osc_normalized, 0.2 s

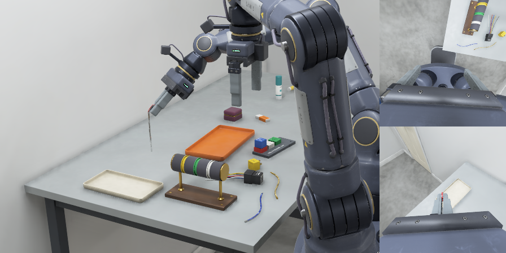R 646 -148 1095, 51 50 -70, 69 -72 -1, 3. L 308 29 1233, 0 0 -100, 0 -100 0, 110. Base. Camera -175 1271 1654, 42 -84 -35, -90 -44 -4

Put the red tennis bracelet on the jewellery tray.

[0.081, 0.062, -0.134, -0.013, 0.008, -0.100, 1.00, 0.000, 0.000, 0.000, 0.000, 0.000, 0.000, -1.00, 0.000, 0.000, 0.000]
